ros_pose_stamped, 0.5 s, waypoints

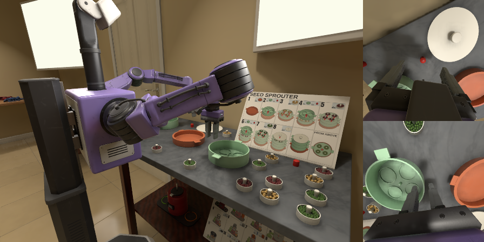R 476 -181 96, 0 0 -100, -18 98 0, 28. L 681 196 102, 12 -6 -99, -42 -91 0, 94. Base. Camera -106 -715 396, 58 76 -28, 79 -61 -4
right_pose: {position: {x: 0.4756, y: -0.1814, z: 0.0960}, orientation: {x: -0.088, y: 0.996, z: -0.001, w: 0.001}}
right_gripper: {position: 0.0281}
left_pose: {position: {x: 0.6805, y: 0.1965, z: 0.1019}, orientation: {x: 0.974, y: -0.215, z: 0.067, w: 0.014}}
left_gripper: {position: 0.0940}
base: {forward: 0.0000, left: 0.0000, turn_left: 0.000}

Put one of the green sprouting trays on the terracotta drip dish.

right_pose: {position: {x: 0.4758, y: -0.1817, z: 0.0379}, orientation: {x: -0.088, y: 0.996, z: -0.001, w: 0.001}}
left_pose: {position: {x: 0.6808, y: 0.1967, z: 0.1020}, orientation: {x: 0.974, y: -0.215, z: 0.067, w: 0.014}}
